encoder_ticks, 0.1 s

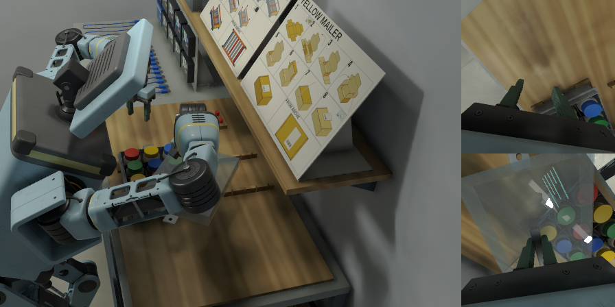R joints 144 22 -100 107 -68 84 27, 430 -50 168, 0 0 -100, -81 58 0, 15. L joints 131 80 -88 136 102 -99 -78, 342 336 131, 1 1 -100, 71 -71 0, 57. Torso joints 386. Base. Camera 109 -1213 1208, 28 73 -62, 95 -30 8
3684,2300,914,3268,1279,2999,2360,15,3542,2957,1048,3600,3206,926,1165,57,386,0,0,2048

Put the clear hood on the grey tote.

3685,2253,933,3261,1287,2999,2300,0,3544,2957,1050,3600,3208,924,1165,57,385,0,0,2048
